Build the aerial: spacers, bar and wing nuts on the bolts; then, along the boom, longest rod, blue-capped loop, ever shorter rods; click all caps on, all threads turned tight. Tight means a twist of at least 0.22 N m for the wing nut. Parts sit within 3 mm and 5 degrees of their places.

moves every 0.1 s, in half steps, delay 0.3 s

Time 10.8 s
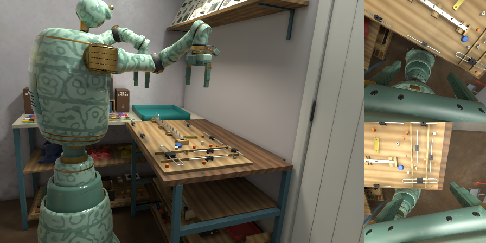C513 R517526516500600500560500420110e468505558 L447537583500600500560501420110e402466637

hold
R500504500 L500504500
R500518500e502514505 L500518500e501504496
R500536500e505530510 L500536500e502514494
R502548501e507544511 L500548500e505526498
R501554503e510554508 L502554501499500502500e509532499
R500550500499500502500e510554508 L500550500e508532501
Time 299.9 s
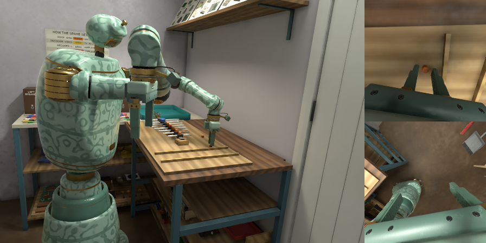C513 R476549406500600500485500401110e479527470 L544606565499600500512500401030e491527607

hold
L498500499501500498470
hold
hold
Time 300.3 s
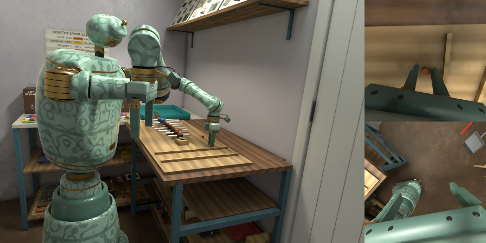C513 R476549406500600500485500401110e479527470 L544608565499600500512500401030e491528607

hold
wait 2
L499478502
L496458505
L482442519
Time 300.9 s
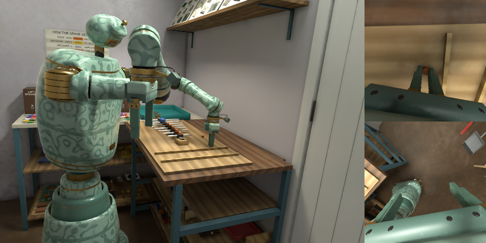C513 R476549406500600500485500401110e479527470 L544608564500600500512500401015e491528607

L466438538
L448450559
L435468576501500503500
L428476584
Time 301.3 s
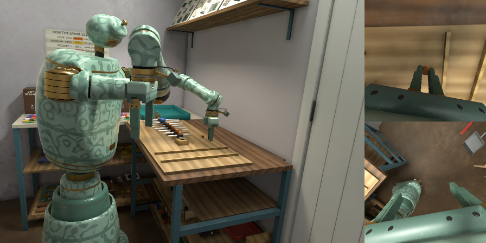C513 R476549406500600500485500401110e479527470 L542599567500600500513500401015e490524610

L428476584
L428478584
L426478583
L426478583
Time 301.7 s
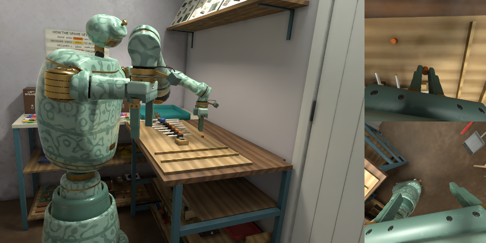C513 R476549406500600500485500401110e479527470 L528592583500600500512500401015e477519627

L428478584
L428478584
L428480584
L428484584
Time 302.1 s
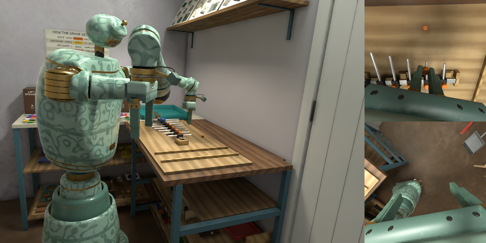C513 R476549406500600500485500401110e479527470 L514587599500600500512500401015e458521643

L426490583
L428502582e400542509
L432514579e405546502
L440524567502500501500e420540495
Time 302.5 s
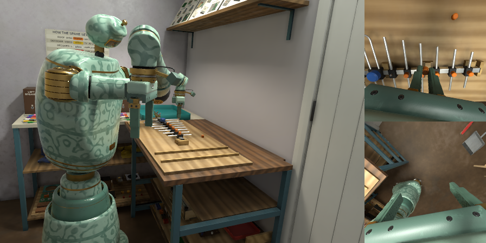C513 R476549406500600500485500401110e479527470 L497583618500600499512499401015e436527651

L451526556
L463522542
L474518529
L486510514
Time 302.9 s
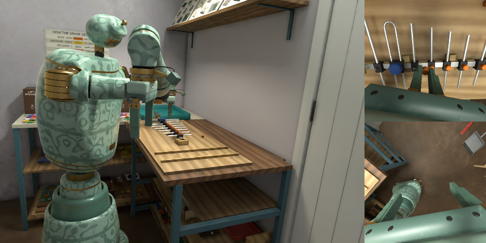C513 R476549406500600500485500401110e479527470 L484586634500600499512499401015e415536652

L496502505
hold
hold
hold
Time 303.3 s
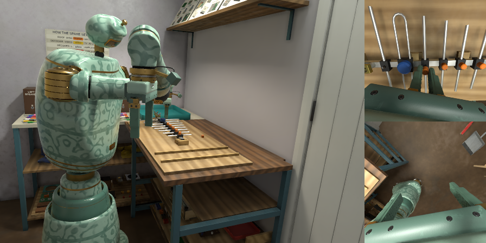C513 R476549406500600500485500401110e479527470 L479590639500600500512500401015e408539651

L498504499
L496508499
L494508498
L494508498
L494510498
L496510499
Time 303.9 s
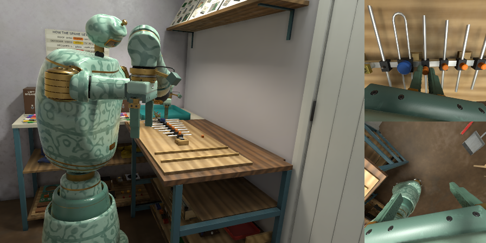C513 R476549406500600500485500401110e479527470 L479590639500600500512500401015e408539651

L496510499499500502500e501510498
L498510499e503508499
L498510499
L498510499
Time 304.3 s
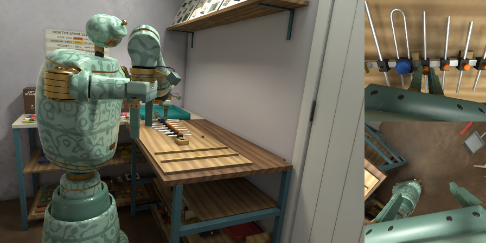C513 R476549406500600500485500401110e479527470 L478593638500600500512500401015e407539650

L500510500
L499510502
L500510500
L498510499
